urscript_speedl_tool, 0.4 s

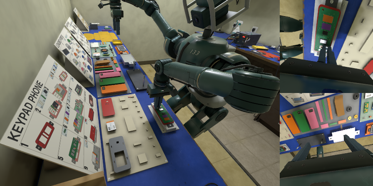R -141 200 944, 0 100 0, -30 0 95, 110. L 109 440 503, 0 100 1, -95 0 -30, 6. Base. Camera 480, 3 59 81, 100 -5 0

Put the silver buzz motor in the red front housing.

speedl(in_tool([0.000, 0.000, 0.000, 0.00, 0.00, 0.00]), a=5) # right
rq_move(0) # right
speedl(in_tool([0.002, -0.002, 0.000, 0.00, 0.00, 0.00]), a=5) # left
rq_move(225) # left
set_base([0.000, 0.000, 0.000])
